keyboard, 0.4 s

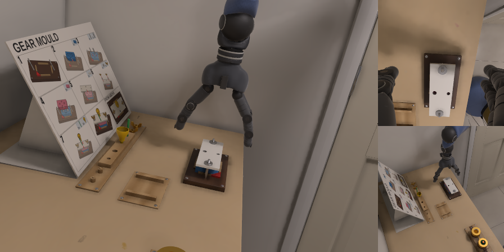R 119 336 824, -1 100 0, 99 1 -16, 152, tips 0 -90 177, 15 88 178, -15 88 178. Base. Camera 1243, 6 38 92, 99 -16 0

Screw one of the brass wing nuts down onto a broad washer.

> a50 r11 w31 q4 x32 thumb 0 9 0 index 0 -14 0 middle 0 -14 0
